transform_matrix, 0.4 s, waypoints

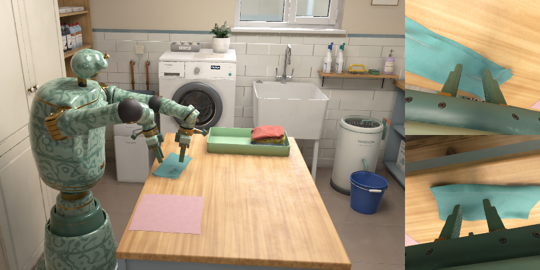R 445 -40 56, 31 2 -95, -6 100 0, 37. L 540 -33 59, -17 -2 -99, 5 -100 1, 37. Base. Camera 703 -1603 778, -4 93 -36, 100 5 1
right matrix: -0.949 -0.065 0.308 0.445 -0.061 0.998 0.021 -0.040 -0.309 0.001 -0.951 0.056; gripper: 0.037
left matrix: 0.984 0.053 -0.169 0.540 0.051 -0.998 -0.021 -0.033 -0.170 0.012 -0.985 0.059; gripper: 0.037
base: 0.000 0.000 0.000

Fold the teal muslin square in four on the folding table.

left matrix: 0.984 0.054 -0.169 0.540 0.051 -0.998 -0.021 -0.033 -0.170 0.012 -0.985 0.059
base: 0.001 0.034 -0.036
